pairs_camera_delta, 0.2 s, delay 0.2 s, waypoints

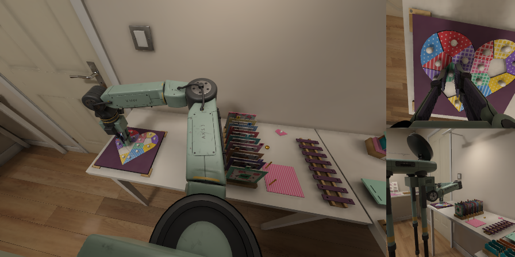R -333 59 632, 0 67 74, 100 2 -1, 17. Base. Head 10 48. Camera 539, 0 -67 -74

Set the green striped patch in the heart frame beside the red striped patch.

position x=+0 y=-5 z=-5 rotation rx=+0.0 ry=+0.1 rz=+0.0 grip=+6 | base forward=+0 left=+1 turn_left=+0.0
